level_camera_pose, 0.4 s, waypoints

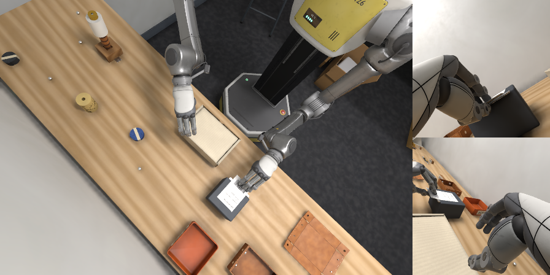R 40 679 243, 18 91 -37, -1 -37 -93, 49, tips 13 18 134, 25 83 136, 6 83 135, -11 84 132. L 242 741 37, -57 57 -59, 40 82 41, 0, tips 17 -41 133, 25 -56 135, 7 -57 134, -11 -54 132. Base. Camera 825, 13 95 28, 99 -14 0
R510670311518591463499463407049t500500500i500500500m500500500r500500500 L561685259443557441540582541000t500500500i500500500m500500500r500500500 B500500500

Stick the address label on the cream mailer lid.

R510670311518591463499463407026t502512500i500487500m500488500r500488500 L561676260443557441540582541000t500490496i498508496m500502499r500505498
